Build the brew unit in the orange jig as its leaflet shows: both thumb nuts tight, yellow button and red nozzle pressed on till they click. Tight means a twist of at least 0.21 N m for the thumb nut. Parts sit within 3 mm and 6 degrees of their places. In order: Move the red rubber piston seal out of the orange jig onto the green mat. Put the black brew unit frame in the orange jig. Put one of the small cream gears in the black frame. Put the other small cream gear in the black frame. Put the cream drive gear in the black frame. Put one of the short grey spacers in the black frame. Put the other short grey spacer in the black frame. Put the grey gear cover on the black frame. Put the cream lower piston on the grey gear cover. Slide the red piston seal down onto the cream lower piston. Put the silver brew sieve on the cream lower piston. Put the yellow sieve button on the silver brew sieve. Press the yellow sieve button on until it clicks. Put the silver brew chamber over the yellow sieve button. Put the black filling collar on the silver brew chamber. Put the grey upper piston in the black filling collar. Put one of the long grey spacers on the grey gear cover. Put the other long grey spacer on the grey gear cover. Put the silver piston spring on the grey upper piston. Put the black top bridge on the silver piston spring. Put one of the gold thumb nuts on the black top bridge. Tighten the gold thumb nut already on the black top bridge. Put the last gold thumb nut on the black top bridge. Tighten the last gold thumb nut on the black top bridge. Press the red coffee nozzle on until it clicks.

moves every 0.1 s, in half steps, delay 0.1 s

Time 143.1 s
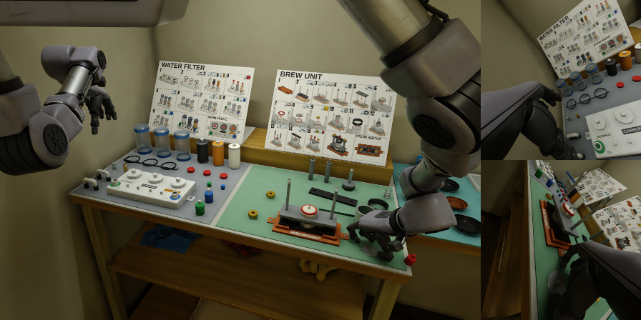C528 R586642396513599511448497585027t515518609i524576610m505543574r489540566l473538559e567528336 L400583464500600500497500400096t515512623i526395624m505394625r484394622l460398603e414554364

Rt501505500i500495500
hold
Ri499495500
Ri499495500
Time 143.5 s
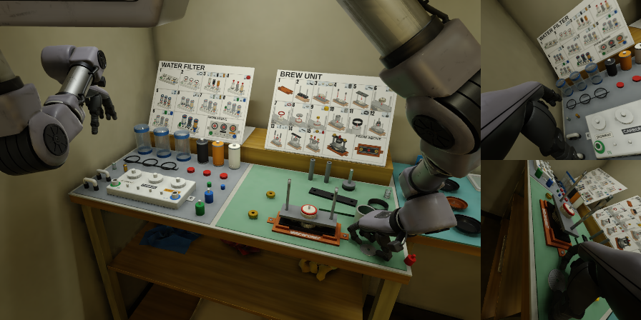C528 R586642396513599511448497585022t515522608i523573609m505543574r489540566l473538559e567528336 L400583464500600500497500400096t515512623i526395624m505394625r484394622l460398603e414554364

Rt500502500
Rt500502500i500495500
Rt500499500i500499500
Rt501502499i500497499m500500498r500500498l500500498
Rm500500497r500500497
Rt501503500i500496500m500500497r500500497l500500497
